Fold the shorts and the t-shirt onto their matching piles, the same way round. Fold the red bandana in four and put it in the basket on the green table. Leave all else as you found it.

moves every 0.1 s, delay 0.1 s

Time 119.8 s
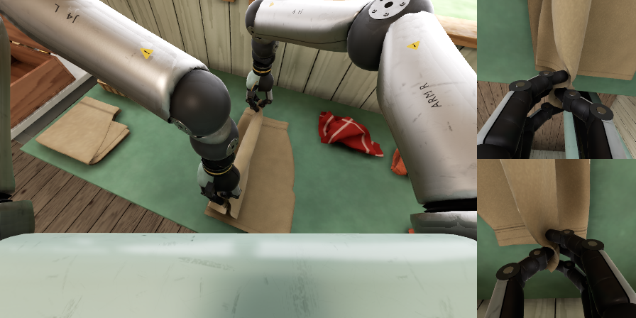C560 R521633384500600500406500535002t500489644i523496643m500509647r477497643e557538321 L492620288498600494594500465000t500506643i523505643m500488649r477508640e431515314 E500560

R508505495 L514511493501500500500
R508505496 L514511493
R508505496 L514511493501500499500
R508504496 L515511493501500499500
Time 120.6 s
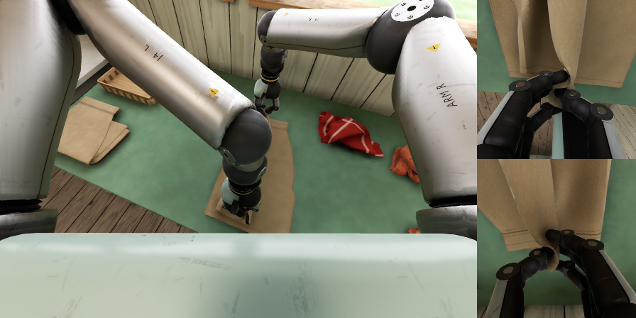C560 R527638381500600500406500535002t500489644i523496643m500509647r477497643e566540321 L504631283499600496594500465000t500506643i523505643m500488649r477508640e450523318 E500560

R508505496 L514511492501500500500
R507505495 L514511493
R507505495 L514511493501500499500
R507505496 L514510492
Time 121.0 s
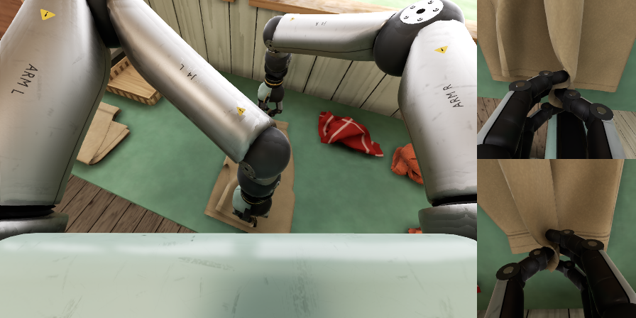C560 R531641379500600500406500535002t500489644i523496643m500509647r477497643e569541321 L511636280499600497594500465000t500506643i523505643m500488649r477508640e459528318 E500560

R507505496 L514511493
R508504496 L514511493501500500500
R508504496 L514511493
R507505496 L515511492501500499500
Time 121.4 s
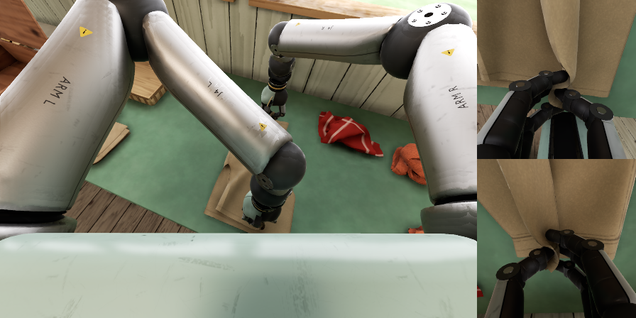C560 R534643378500600500406500535002t500489644i523496643m500509647r477497643e573542321 L517641278499600498594500466000t500506643i523505643m500488649r477508640e467532317 E500560

R507505496 L514510492
R507504496 L512509493
R505503497 L510508494
R504502498 L508506495501501499500
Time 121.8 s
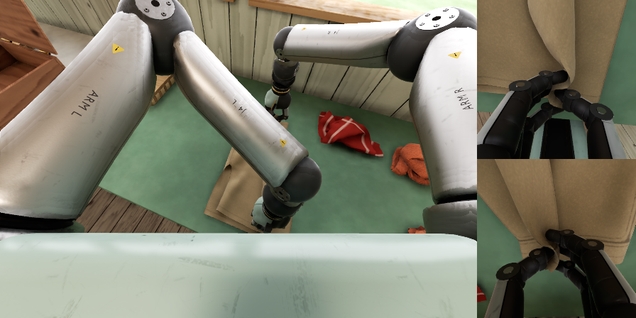C560 R537646377500600500406500535002t500489644i523496643m500509647r477497643e576543320 L523646275500600499594500466000t500506643i523505643m500488649r477508640e474536315 E500560

R503501498 L505504496
L502502497500500500500e500507501
hold
hold
